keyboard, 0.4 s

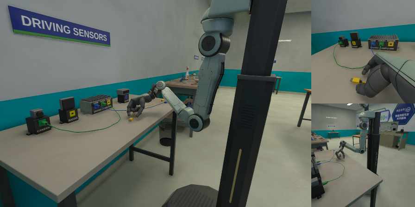R -131 317 897, -22 74 -63, -94 0 33, 21, tips 20 28 149, 20 85 150, 8 52 89, -13 49 79. Base. Camera 351, 1 26 96, 100 -3 0

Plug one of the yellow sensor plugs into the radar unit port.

> a8 f16 s16 q3 x9 thumb 0 5 0 index 0 -5 0
